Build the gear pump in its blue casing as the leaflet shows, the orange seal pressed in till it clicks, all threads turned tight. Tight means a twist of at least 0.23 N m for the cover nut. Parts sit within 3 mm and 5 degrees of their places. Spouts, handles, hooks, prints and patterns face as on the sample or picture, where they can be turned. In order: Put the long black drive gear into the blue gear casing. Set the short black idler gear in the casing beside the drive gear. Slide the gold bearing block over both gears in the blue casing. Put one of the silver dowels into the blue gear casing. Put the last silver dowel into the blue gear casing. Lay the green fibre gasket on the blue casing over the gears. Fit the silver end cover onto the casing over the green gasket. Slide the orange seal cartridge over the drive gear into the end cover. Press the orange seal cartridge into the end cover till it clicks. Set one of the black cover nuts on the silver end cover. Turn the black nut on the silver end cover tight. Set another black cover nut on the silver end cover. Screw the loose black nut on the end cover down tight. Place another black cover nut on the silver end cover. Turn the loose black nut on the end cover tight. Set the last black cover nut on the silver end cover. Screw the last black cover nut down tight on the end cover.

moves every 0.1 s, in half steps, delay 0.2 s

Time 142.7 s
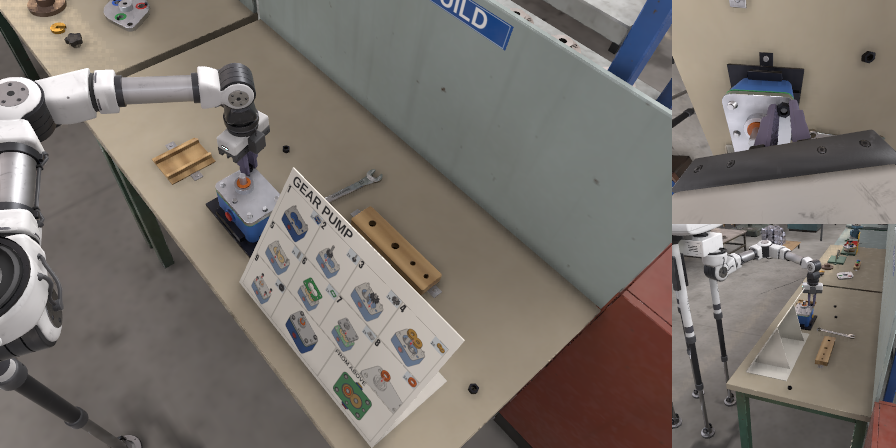C556 R457727443500600500564500577016e372661415

R500500500500614498500
R500500500500614498500
R500500500500616498500
R500500500500616498500
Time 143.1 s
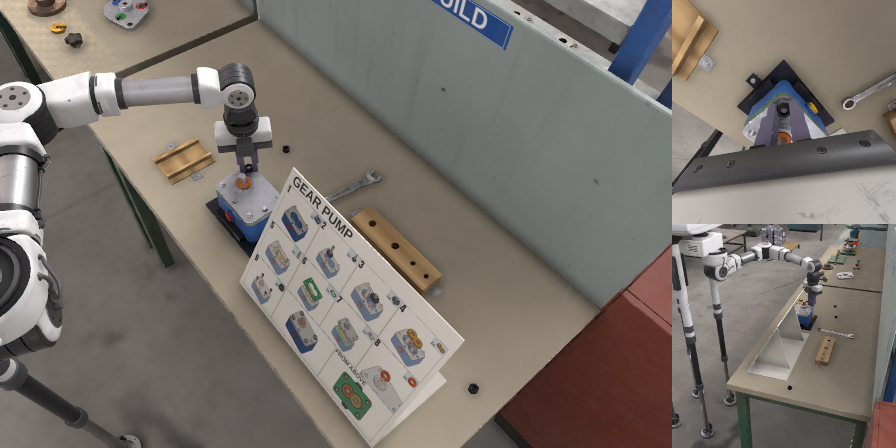C556 R457727443500600500600500507016e372664415

R502500500500614498500
R500500500500614498500
R500500500500614498500
R500500500500614498500
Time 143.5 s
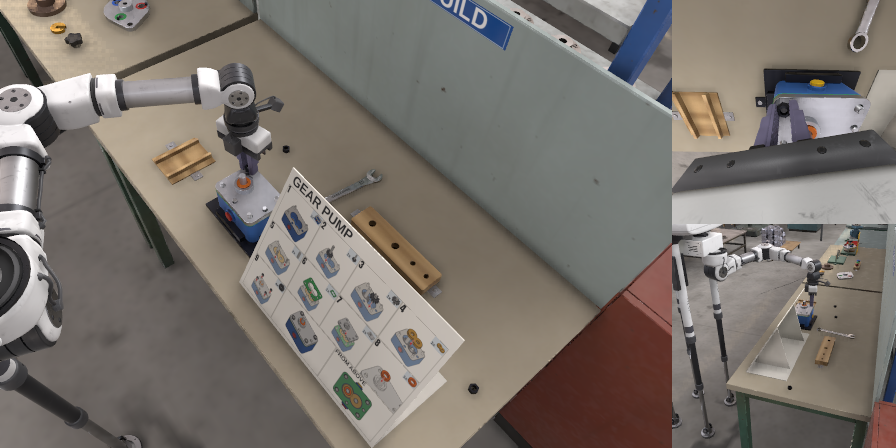C556 R457727443499600500574500433016e372665415

R500500500500614498500
R500500500500616498500
R500500500500616498500
R500500500500614498500
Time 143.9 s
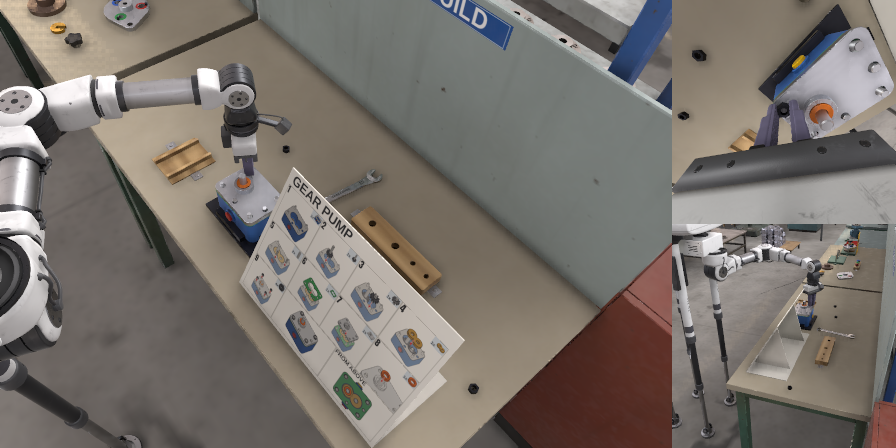C556 R457727443499600500503500400016e372666415

R500500500500614498500
R500500500500614498500
R500500500500616498500
R500500500500616500500
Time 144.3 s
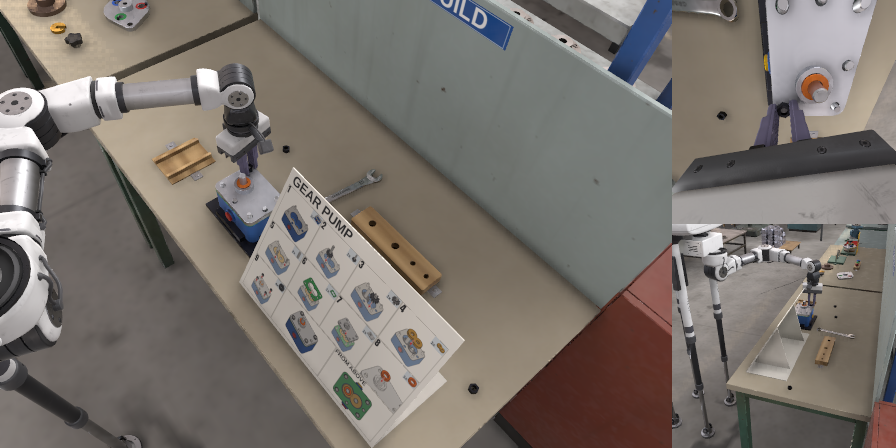C556 R457727443500600500430500428016e372667415

R500500500500614500500e498512500
R502500500500614498500
R500500500502614498500
R502500500502616498500
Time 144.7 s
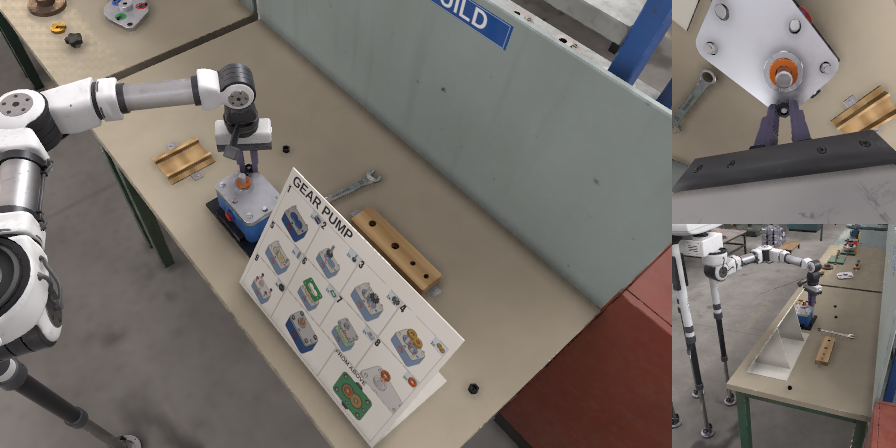C556 R457727443500600500400500501016e372669415

R500500500500590498500
R500500500500548500500
hold
hold
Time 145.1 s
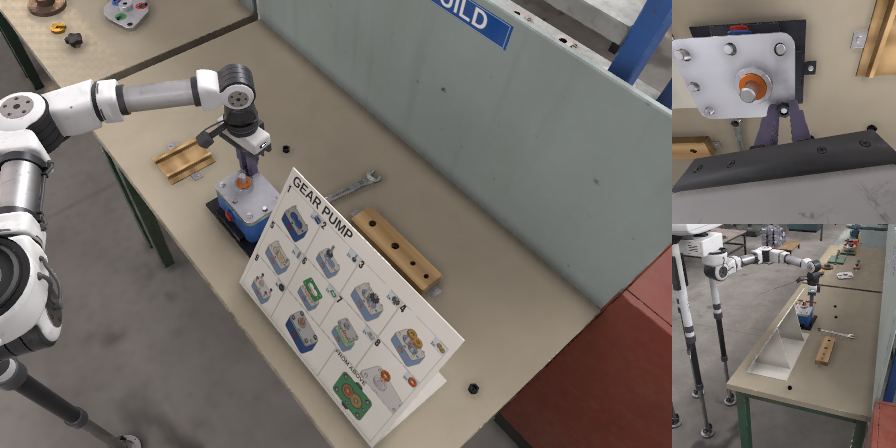C556 R457727443500600500428500569016e372669415

hold
R502500500500500500510
hold
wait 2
R500500500
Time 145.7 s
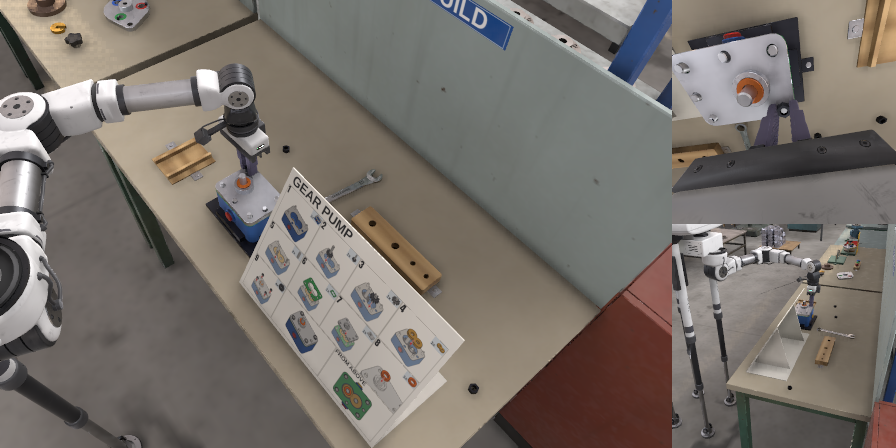C556 R457727443500600500432500574016e372669415

hold
R498500500500476500500
R500500500500432500500
R500500500500400500500
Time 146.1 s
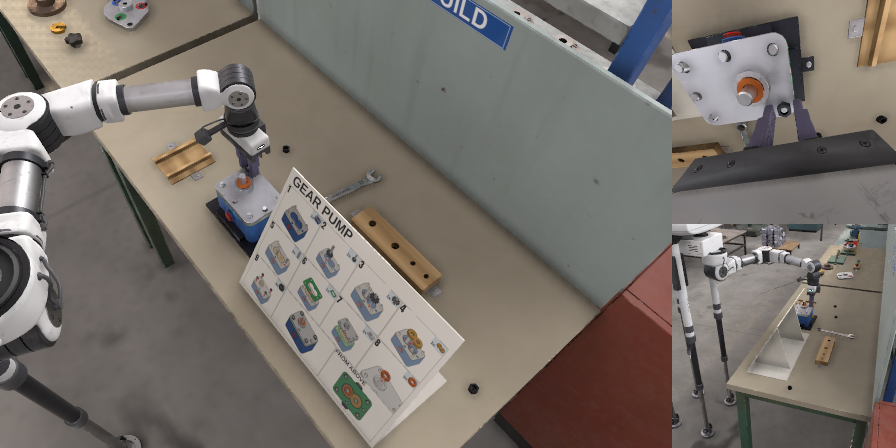C556 R458727443500600500432500573026e372669415

R500500500500388500500
R500500500498386500500
R500500500498384500500e500500500
R500500500500386502500
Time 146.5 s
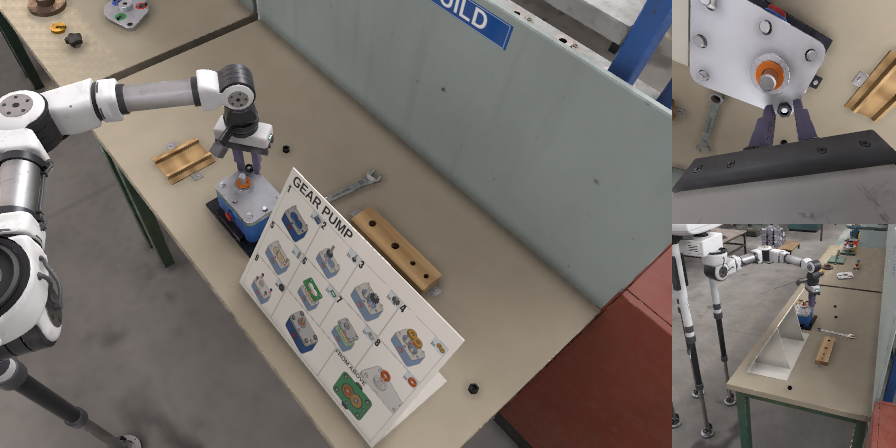C556 R458727443500600500403500523026e372669415

R500500500500386502500
R500498500500386500500
R500500500500384500500e500500500
R500500500500386500500
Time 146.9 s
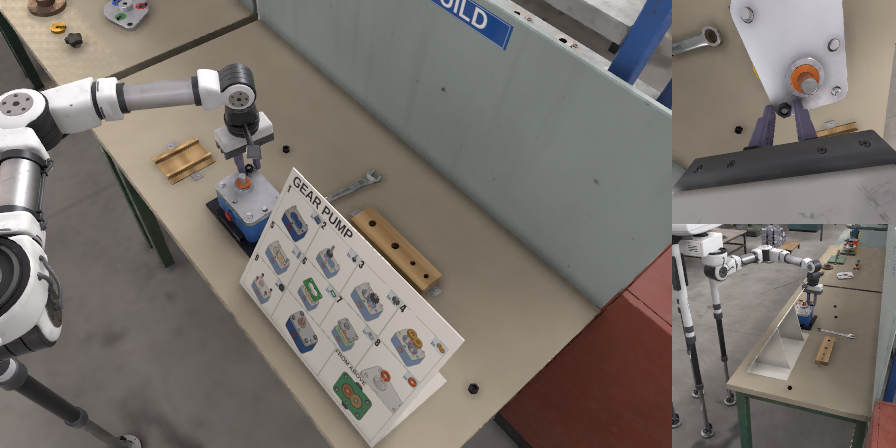C556 R458727443500600500422500438026e372668415

R500502500498386500500
R500500500498386500500
R500500500500384500500
R500500500500386502500
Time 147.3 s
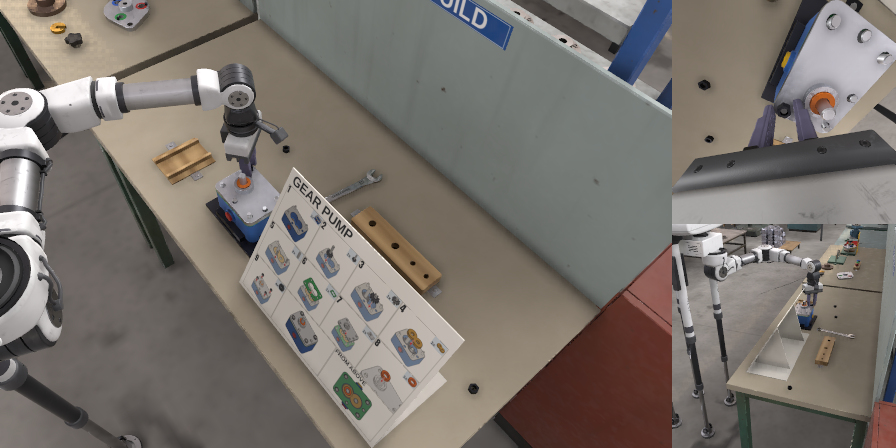C556 R458727443500600500491500400026e372667415

R498500500500386502500e500498500
R500500500500386500500
R500500500500384500500
R500500500500384500500
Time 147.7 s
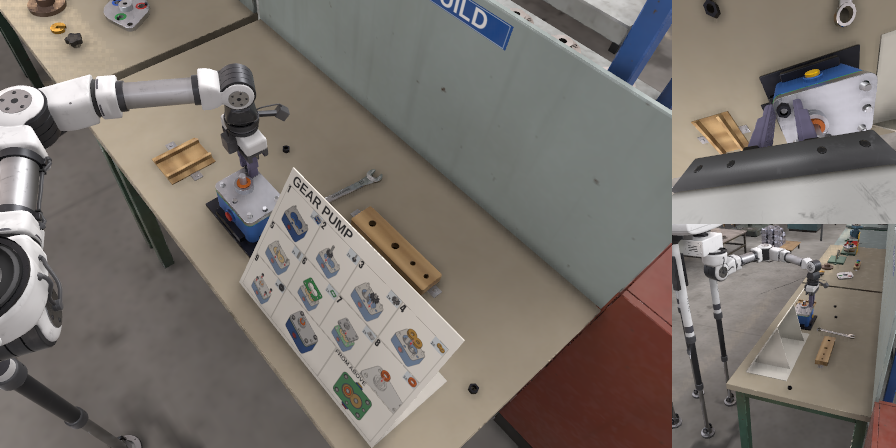C556 R457727443500600500565500424026e372666415

R500500500500386500500
R500500500498386500500
R500500500498386502500
R500500500500386502500e502496500
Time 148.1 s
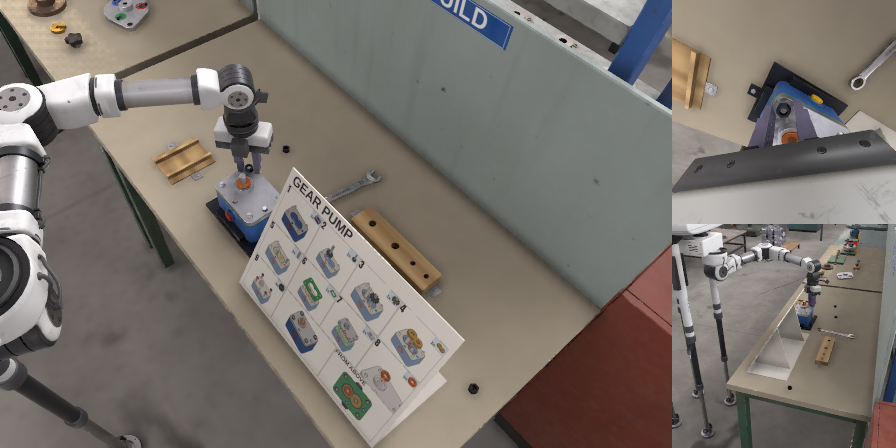C556 R458727443500600500600500495026e372664415

R500500500500386502500
R500500500500386500500
R500500500500384500500
R500500500500408500500
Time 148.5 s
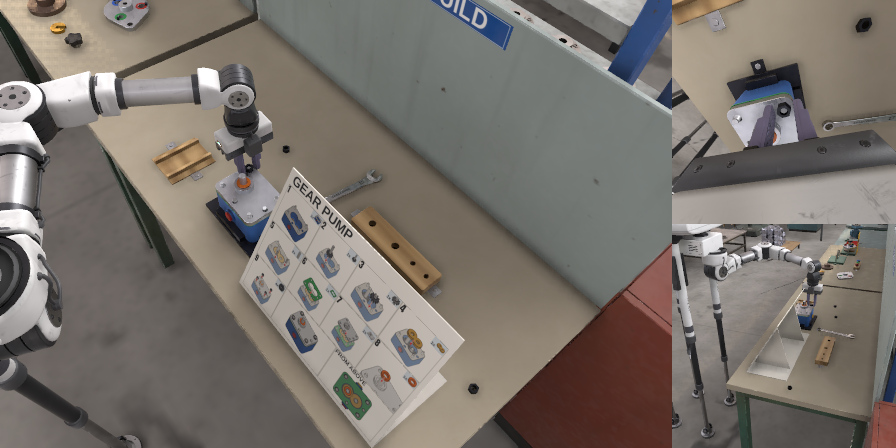C556 R457727443500600500573500568026e372663415

R500500500500452500500
hold
hold
hold
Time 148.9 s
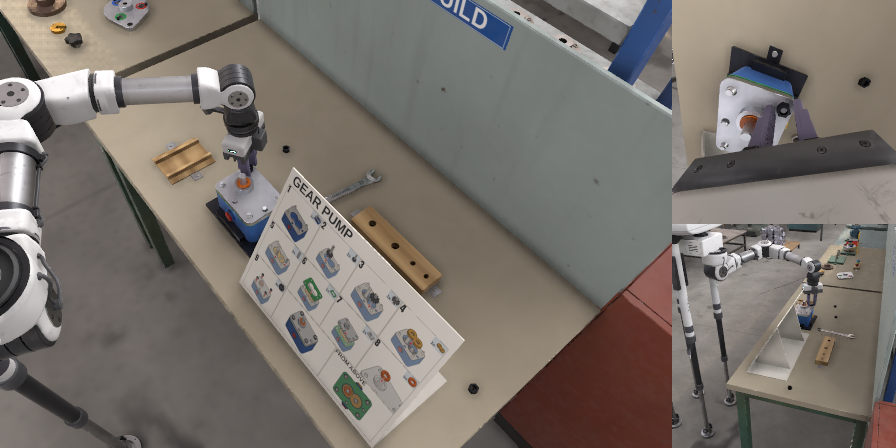C556 R458727443500600500530500596026e372661415

R500500500500500500486
hold
hold
hold
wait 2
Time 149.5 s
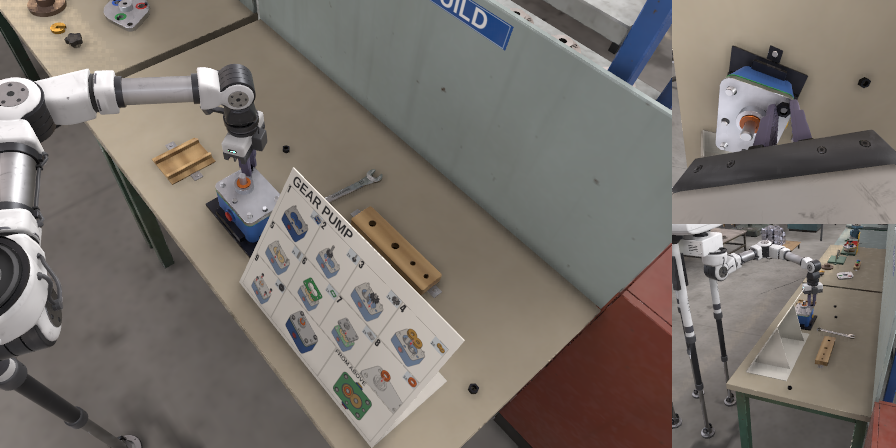C556 R458727443500600500530500596018e372661415

R500500500500524500496
R500500500500568500500
R500500500500600500500
R500500500500612500500
R500500500500614500500
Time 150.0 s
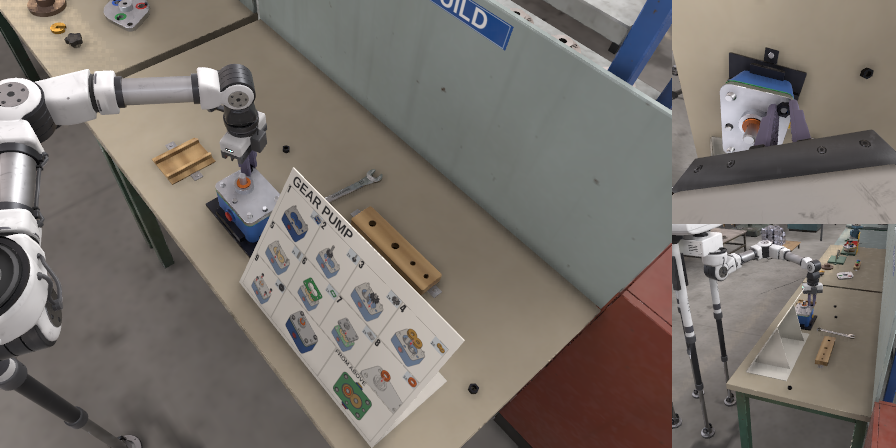C556 R458727443500600500548500588016e372662415

R500500500500616498500
R500500500500616498500e500516502
R500500500500614498500
R500500500500614498500
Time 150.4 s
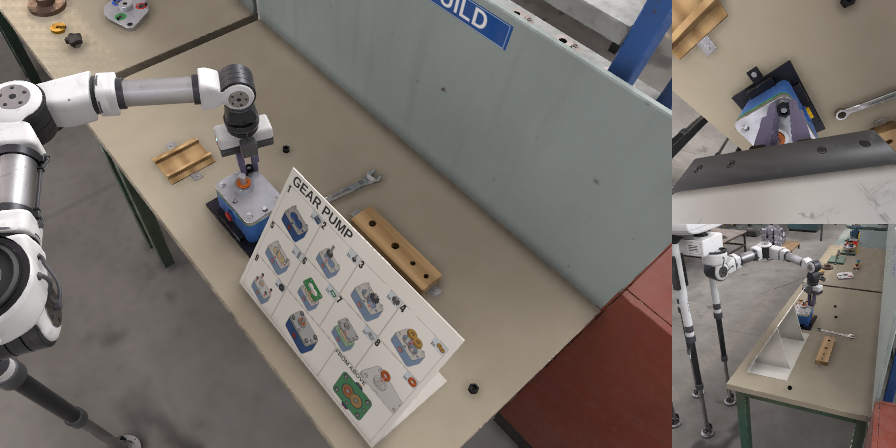C556 R457727443500600500596500527016e372663415

R502500500500614498500
R502500500500614498500
R502500500500614498500
R502500500500616498500
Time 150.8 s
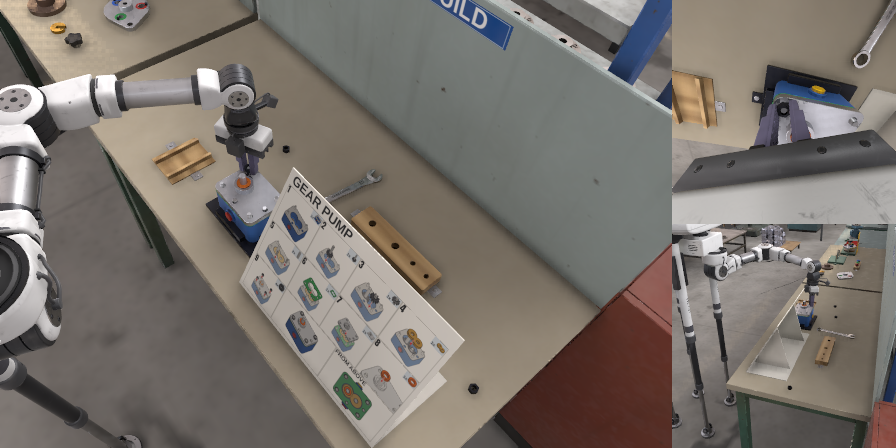C556 R457728443500600500591500458016e372665415

R502500500500616498500
R502500500500616498500
R502500500500614498500
R502500500500614498500
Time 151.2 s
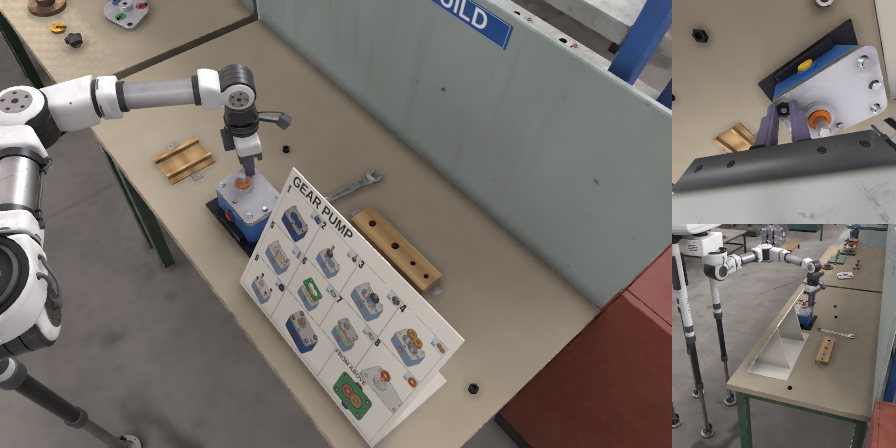C556 R457728443499600500523500403016e372666415

R502500500500614498500e498512500
R502500500500616498500
R502500500498616498500
R502500500498614498500
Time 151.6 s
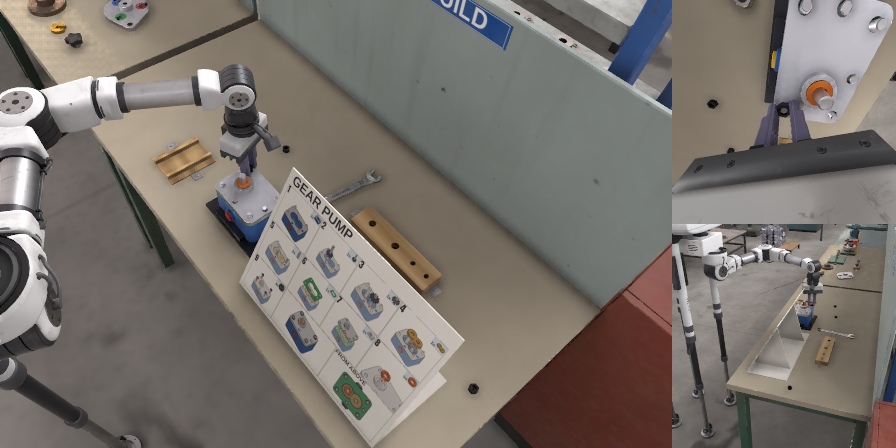C556 R457728443499600500446500416016e372667415

R502500500500614498500
R502500500500614498500
R502500500500614498500
R500500500500614498500
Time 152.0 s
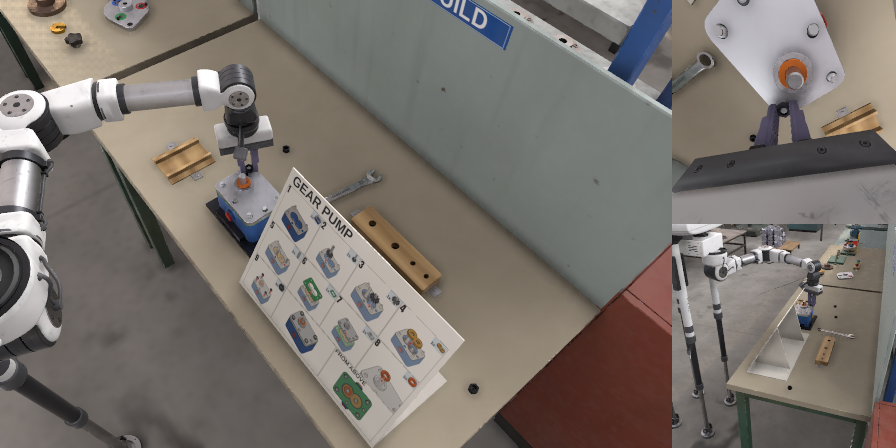C556 R457728443499600500404499471016e372668415

R500500500500616498500
R500500500500592498500
R500500500500548498500
hold
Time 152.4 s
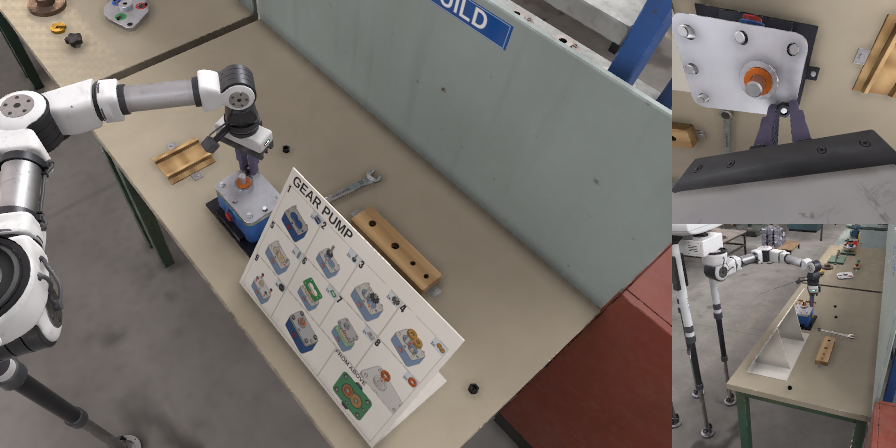C556 R457728443499600500413499549016e372669415

hold
R500500500498500500510
hold
hold
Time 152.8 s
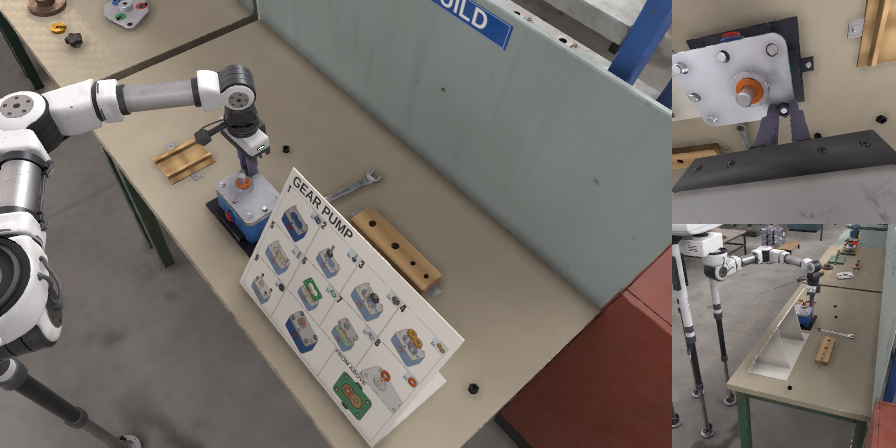C556 R458728443500600500433499574016e372669415

hold
R500500500500492500500
R500500500500454500500
R500500500500414500500e498506500
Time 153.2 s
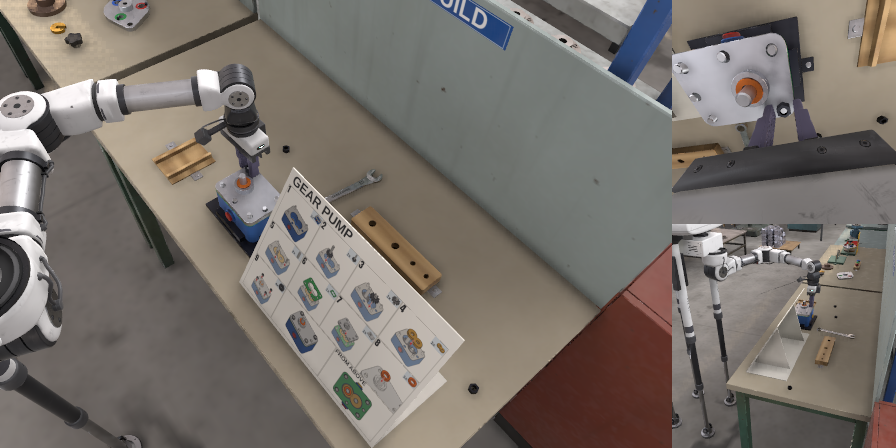C556 R457728443500600500432500574026e372669415

R500500500500392500500
R500500500500386500500
R500500500500386500500
R500500500500386500500
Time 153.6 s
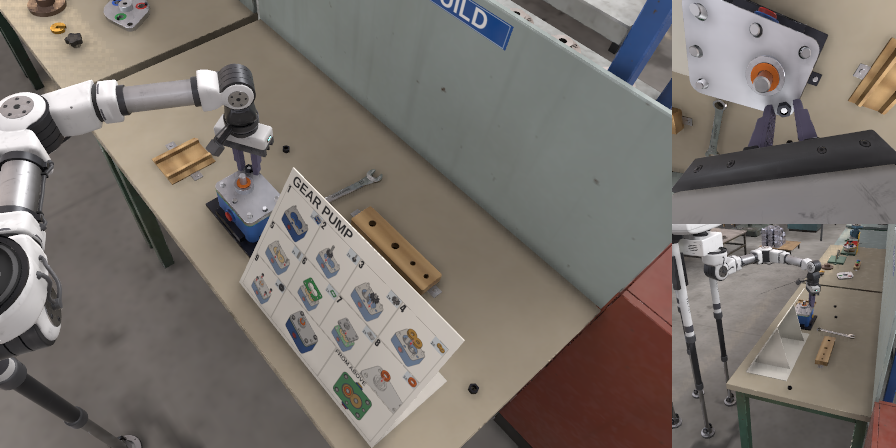C556 R458728443500600500403500524026e372670415

R500500500498386502500
R500500500498384502500
R500500500500384500500
R500500500500386500500
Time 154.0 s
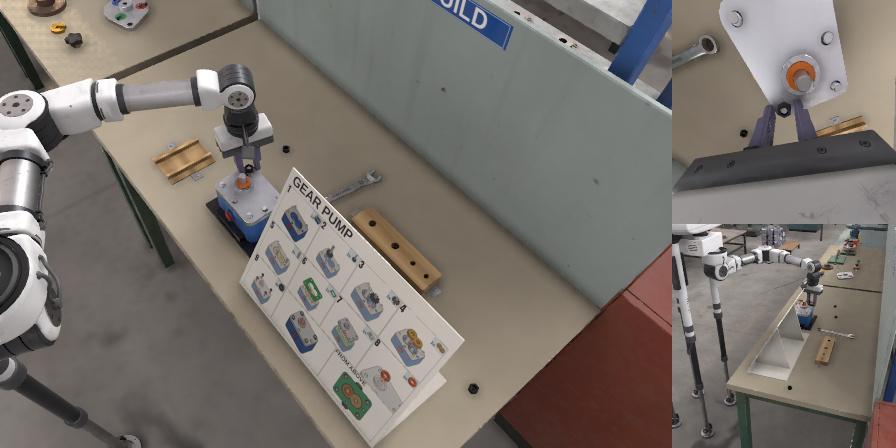C556 R457728443500600500416500446026e372669415

R500500500500386500500
R500500500500386500500e500502500
R500500500500386500500
R500500500498386500500
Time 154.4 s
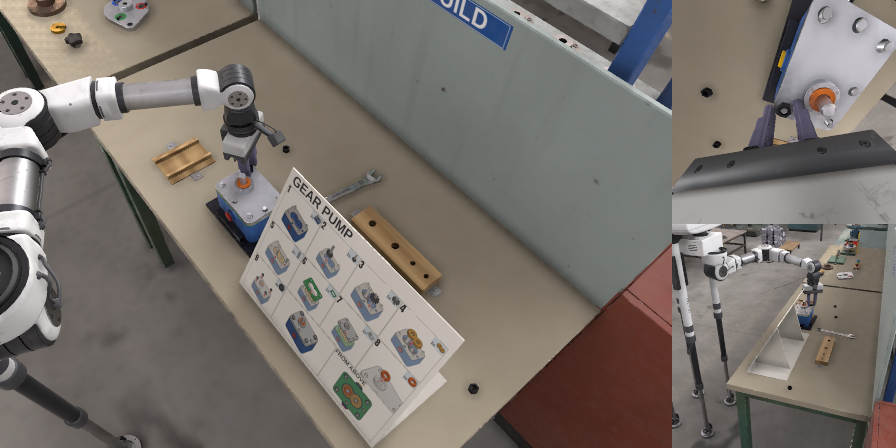C556 R458728443500600500481500402026e372667415

R500498500498386502500
R500500498500384502500
R500500498500384502500
R500500500500386500500
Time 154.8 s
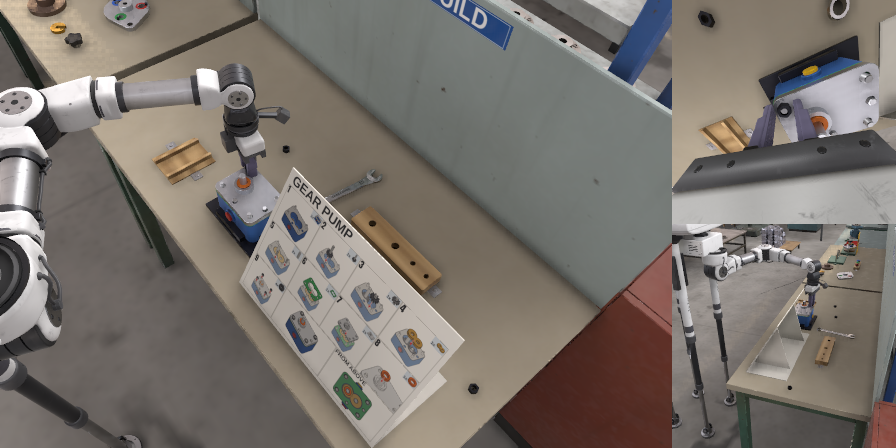C556 R457728443500600500557500418026e372667415

R500500502500386500500
R500500500500386500500e500500500
R500500500500386500500
R500500500500386500500
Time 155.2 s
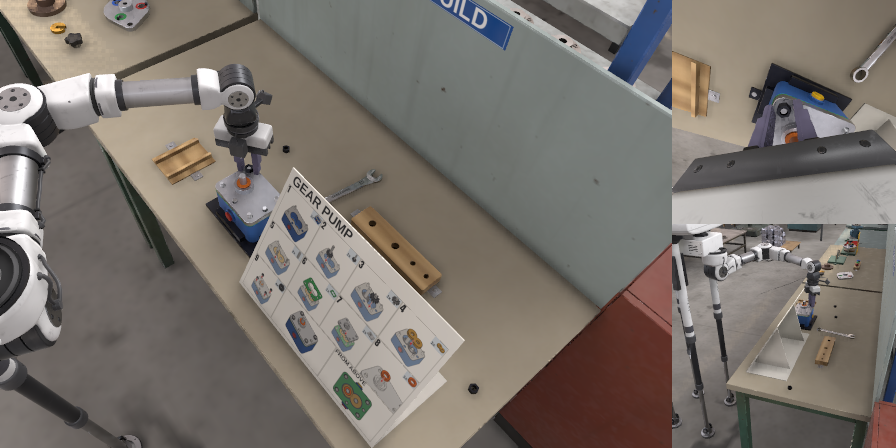C556 R458728443500600500599500485026e372665415

R500500500498384502500
R500500498498384502500
R500500500500386500500
R500500500500394500500
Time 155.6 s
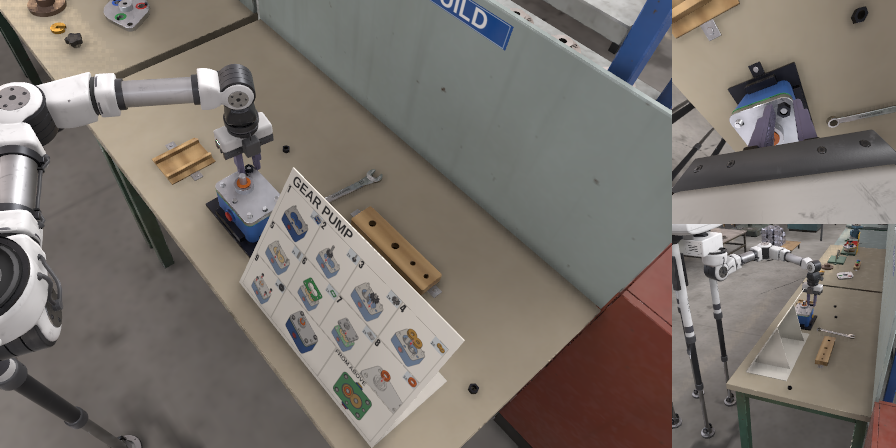C556 R458728443500600500579500561026e372664415

R500500500500430500500
hold
hold
R500500500500500500500
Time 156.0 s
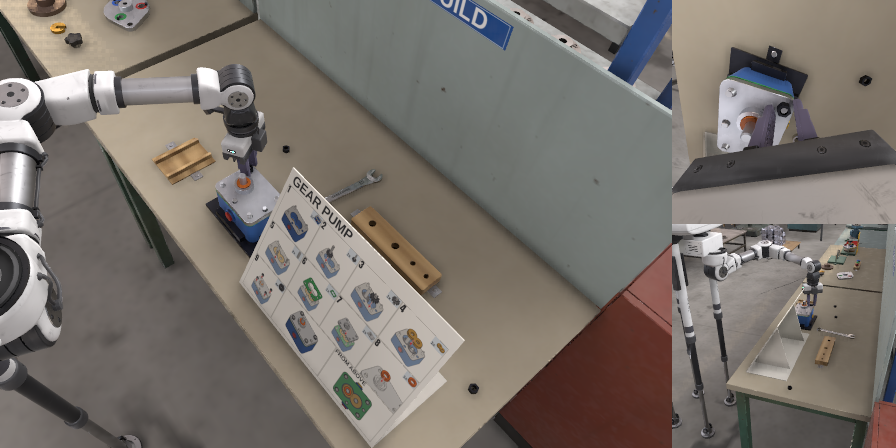C556 R458728443500600500532500595026e372662415

hold
hold
R500500500500500500485
hold
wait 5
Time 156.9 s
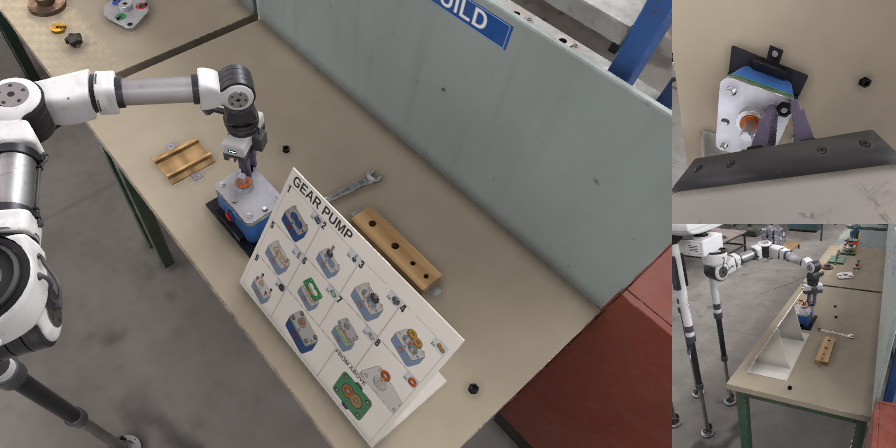C556 R458728443500600500530500595017e372661415

hold
R500500500500508500494
R500500500500546500500
R500500500500588500500e502514502
R500500500500612500500
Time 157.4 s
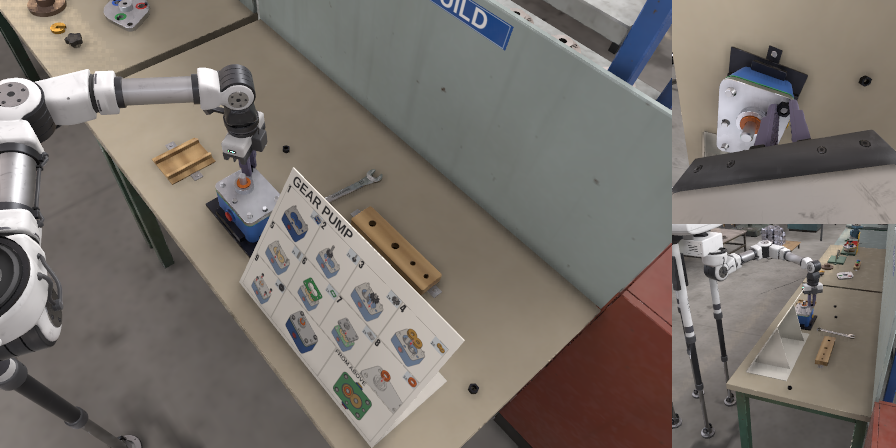C556 R458728443500600500534500594016e372661415

R500500500500616500500
R500500500500616498500
R500500502500618498500
R500500502500618498500
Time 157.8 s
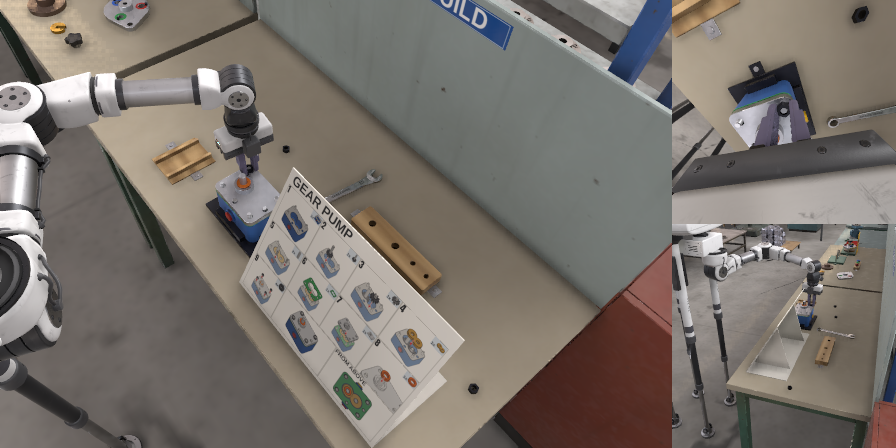C556 R458728443500600500590500544016e372664415

R500500502502618498500
R502500502502616498500
R502500502500616498500
R502500502500618498500
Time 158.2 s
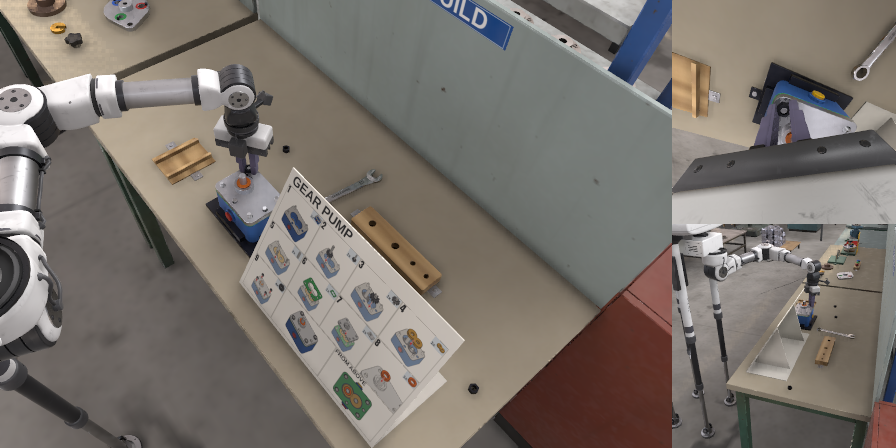C556 R457728443499600500596500473016e372665415

R502500502500618498500
R502500500500618498500
R502500500500616498500
R502500500500616496500
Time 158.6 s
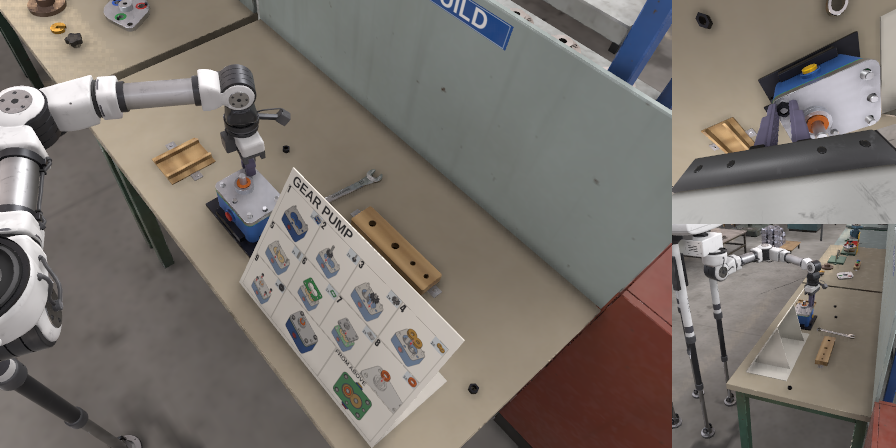C556 R457728443499600500536500407016e372666415

R502500500500618496500
R502500500500618498500e496514500
R502500500500618498500
R502500500500618498500
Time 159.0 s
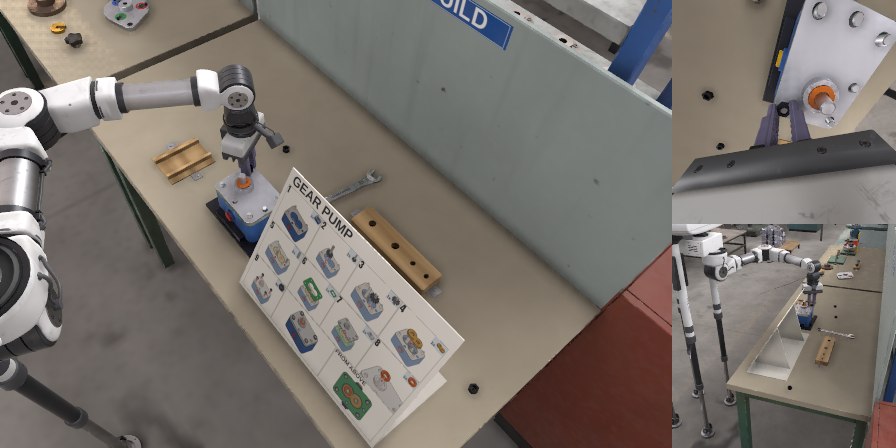C556 R457728443500600500456500410016e372667415

R502500500500618498500
R502500498500616498500
R502500498500614498500
R502500498500604498500
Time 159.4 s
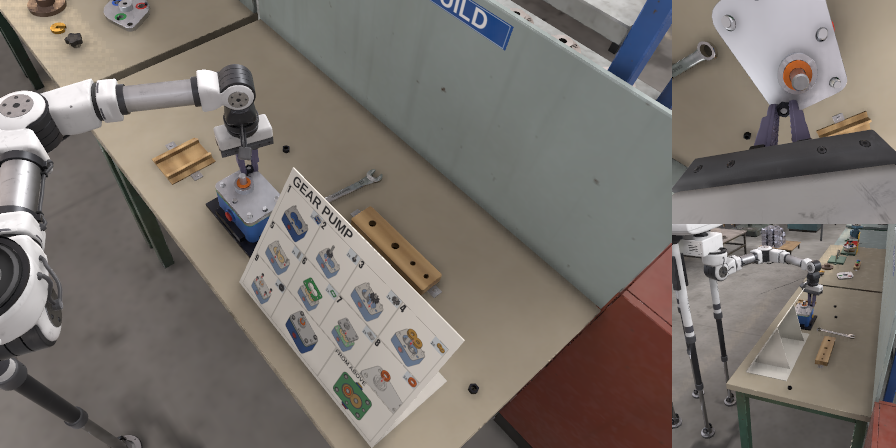C556 R457728443500600500404500471016e372669415

R500500498500590498500
R500500498500568500500
R500500500500548500500
R502500500500528500500
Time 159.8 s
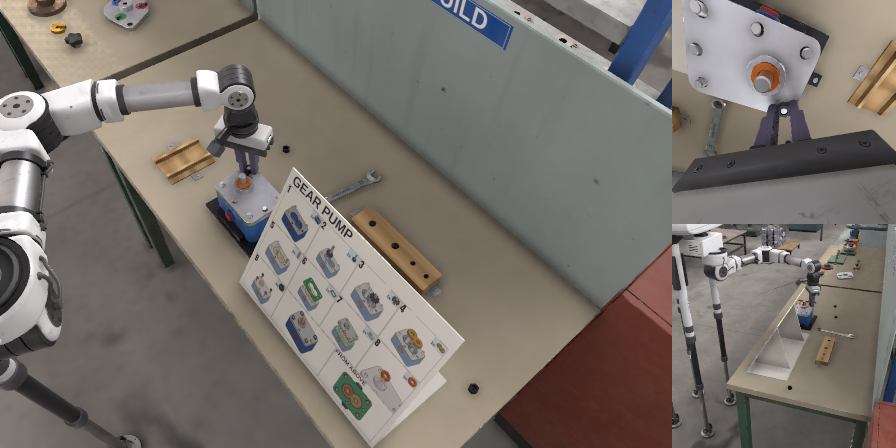C556 R457728443500600500407500537017e372669415

hold
hold
R500500500500504500510
hold
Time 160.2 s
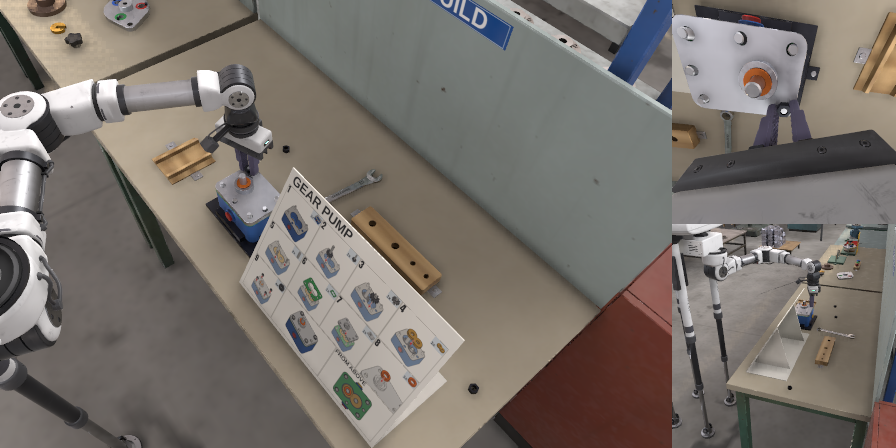C556 R457728443500600500414500550018e372669415

hold
hold
R500500500500494498500
R500498500500454500500
R500496500500412500500
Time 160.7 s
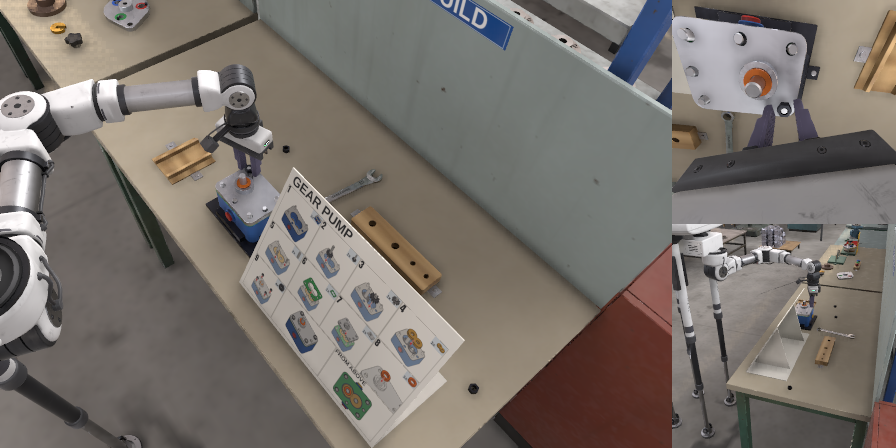C556 R458728443500600500414500552028e372669415

R500496500500390502500e500502500
R500496500500384500500
R500496500500384500500
R500494500500384500500
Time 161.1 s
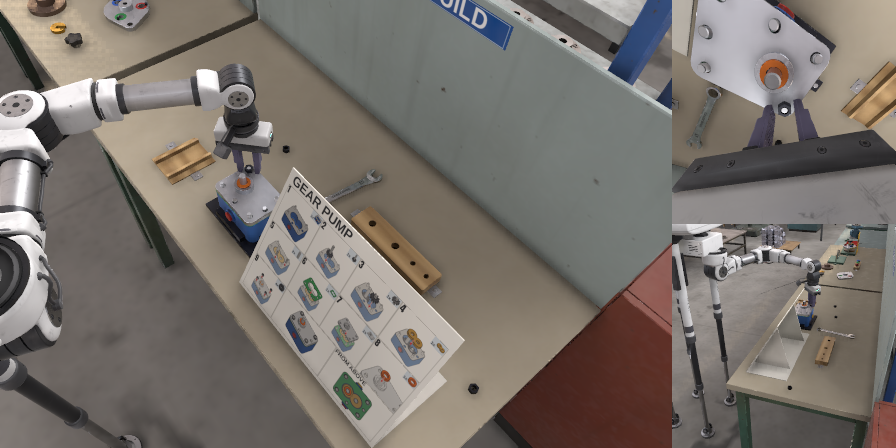C556 R458727443500600500401500514028e372669415

R500496500498384500500
R500496500498382500500
R500496500500382502500
R500494500500384502500
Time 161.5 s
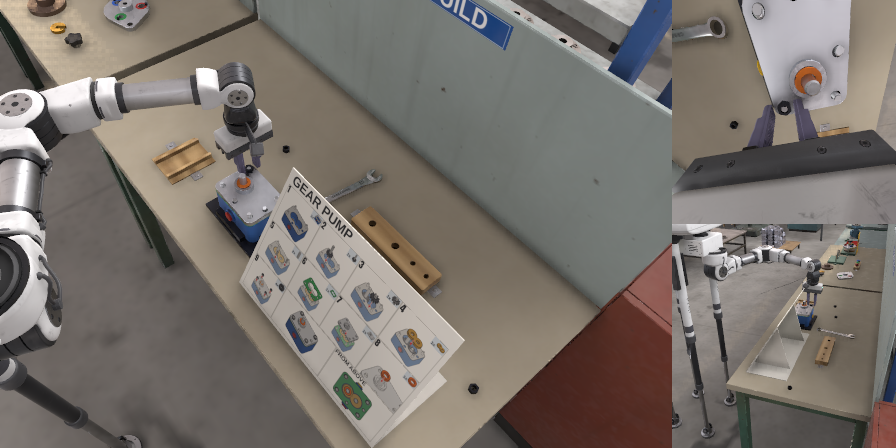C556 R458726443500600500429500430028e372668415

R500496500500384500500
R498496500500390500500
R500498500500428500500
R500498500
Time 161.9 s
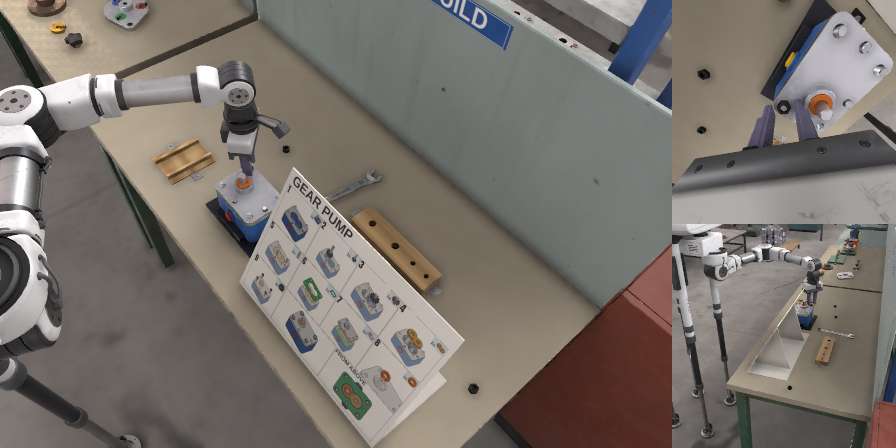C556 R458726443500600500503500400028e372666415

hold
hold
R500488500
R500476500
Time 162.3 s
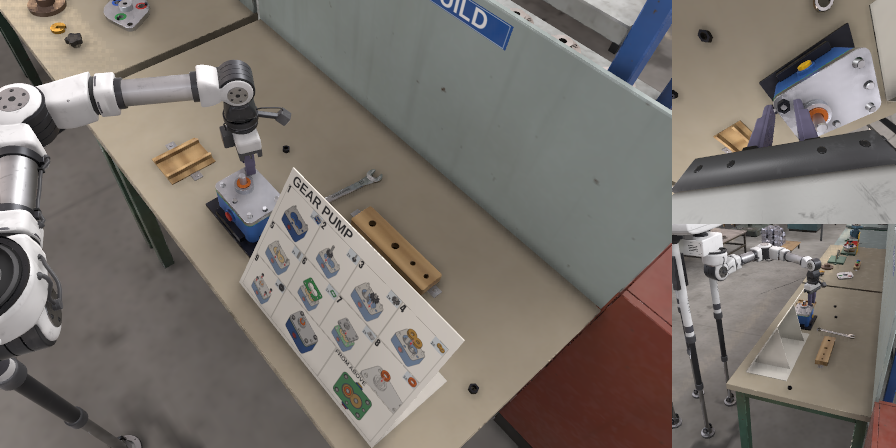C556 R458725443500600500534500406028e372665415

R500464500
R500460500
R504464504
R508476512500498498500
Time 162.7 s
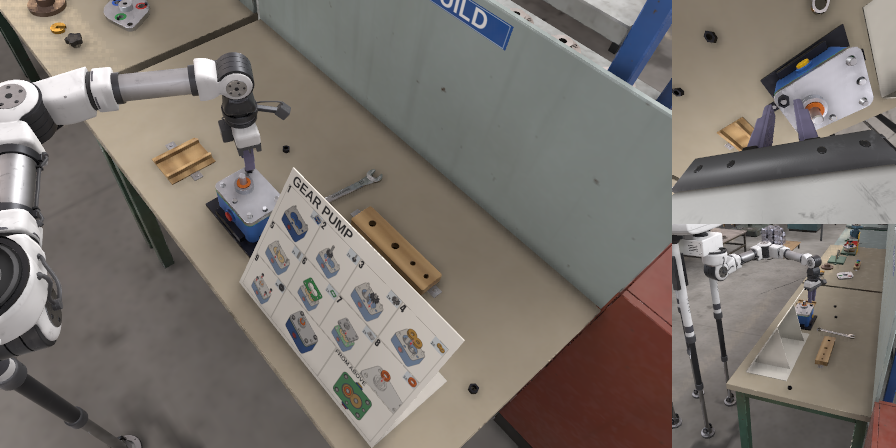C556 R458720443500600500534500406028e372662415

R515496531504496488500
R524512549509494476500
R526520559511494470500
R528520561513492467500e474548497
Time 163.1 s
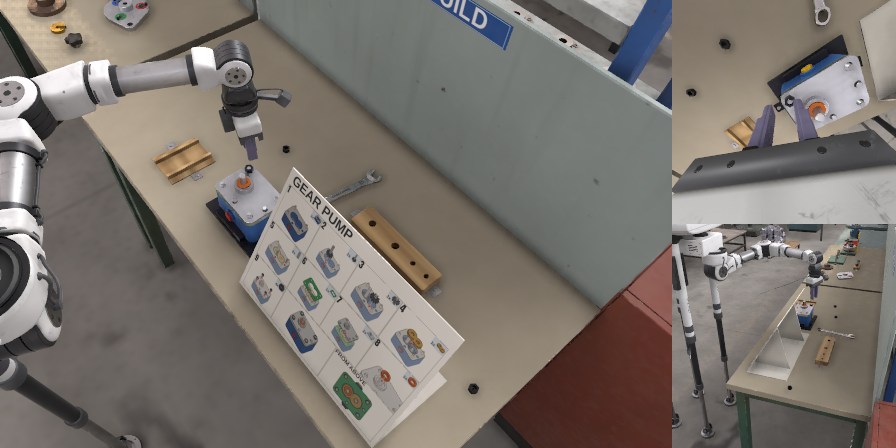C556 R460716447505600502535500406028e372661415

R528522561513492465500
R527524563515492465500
R526526561515492465500
R524528557517492465500
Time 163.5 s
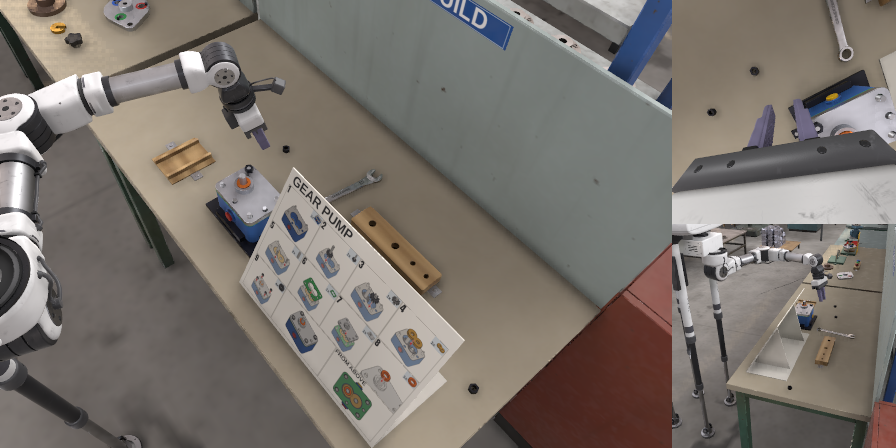C556 R465721459528595512540500408028e368670414

R522534555517492465500
R522538551517492465500
R518544543517492467500
R515546533515492471500
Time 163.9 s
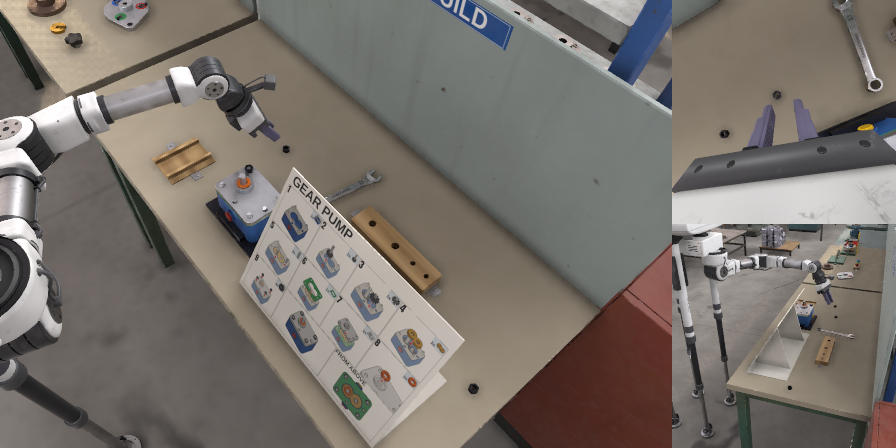C556 R469726470546586523544500410028e364681413

R509542520511494478500
R504532510506496488500
R502518504
hold
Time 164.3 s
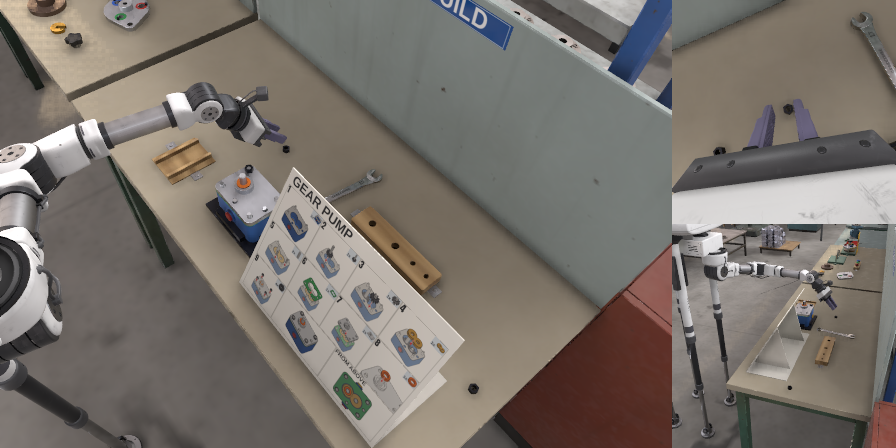C556 R472736477561571534549500413028e360694409

hold
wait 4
R508510502500500500504
R518522507
R522538507
